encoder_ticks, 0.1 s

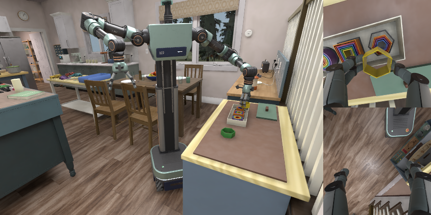R joints -19 111 130 -86 62 133, 364 -369 309, 0 0 -100, 0 100 0, 126, tips 0 -75 146, 12 74 147, -12 74 147. L joints -20 60 98 58 -74 -51, 347 503 93, 0 0 -100, -54 84 0, 55, tips 0 36 145, 12 -36 146, -12 -36 146. Torso joints 842. Base. Camera 1356 -297 534, -92 15 -36, 18 98 -5
1830,3316,3527,1064,2751,3558,126,0,-75,146,12,74,147,-12,74,147,1826,2727,3159,2704,1202,1473,55,0,36,145,12,-36,146,-12,-36,146,842,0,0,2048

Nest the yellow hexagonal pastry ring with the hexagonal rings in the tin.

1831,3314,3527,1063,2752,3558,126,0,-75,146,12,74,147,-12,74,147,1757,2775,3195,2730,1258,1441,40,0,25,143,12,-27,145,-12,-27,145,842,0,0,2048
